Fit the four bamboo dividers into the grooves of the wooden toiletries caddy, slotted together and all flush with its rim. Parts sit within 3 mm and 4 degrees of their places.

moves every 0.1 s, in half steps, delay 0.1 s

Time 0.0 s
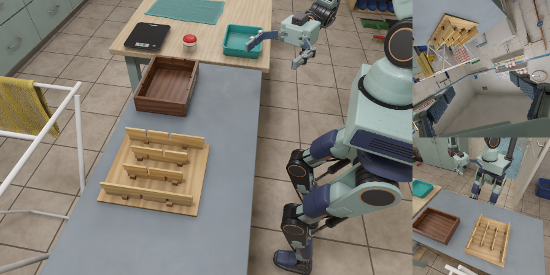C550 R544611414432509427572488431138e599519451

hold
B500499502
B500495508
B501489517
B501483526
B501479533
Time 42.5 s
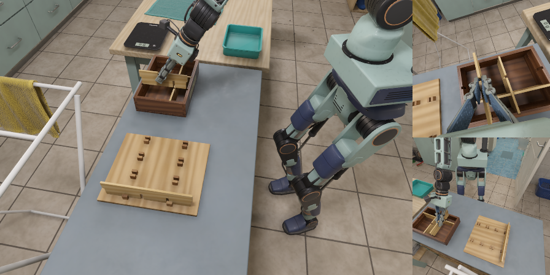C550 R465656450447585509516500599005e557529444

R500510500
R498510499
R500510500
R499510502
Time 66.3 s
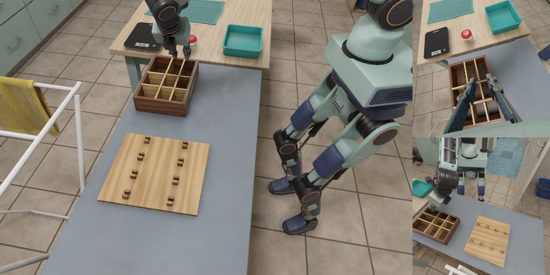C550 R481638460509584554598501482030e550539437

hold
hold
hold
hold
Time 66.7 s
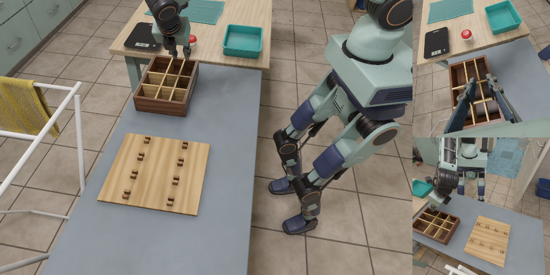C550 R481638460509584554598501482030e550539437

done
